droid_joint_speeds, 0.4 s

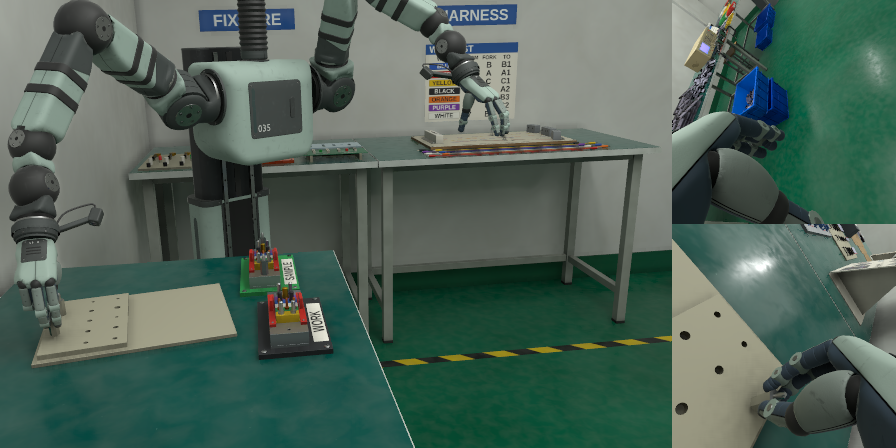R joints 143 46 -48 95 -24 1 -31, 385 -609 43, -2 0 -100, 91 -42 -2, 5, tips 12 31 105, 20 48 106, 5 48 106, -8 35 48. L joints 157 -14 -38 121 -40 -6 -5, 481 289 236, 0 0 -100, -100 0 0, 81, tips 13 10 103, 18 -89 104, 3 -89 105, -11 -90 102. Torso joints 687. Base. Camera 1299 -836 416, -73 63 -27, 66 75 -3

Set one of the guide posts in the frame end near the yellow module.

[0.03, -0.12, 0.04, 0.05, -0.04, -0.05, -0.06, 1.00, 0.002, 0.000, -0.002, 0.000, 0.000, 0.000, 0.001, -0.002, -0.001, 0.000, 0.000, 0.000, 0.00, 0.00, 0.00, 0.00, 0.00, 0.00, 0.00, 0.00, 0.000, 0.000, 0.000, 0.000, 0.000, 0.000, 0.000, 0.000, 0.000, 0.000, 0.000, 0.000, 0.000, 0.000, 0.000, 0.000]
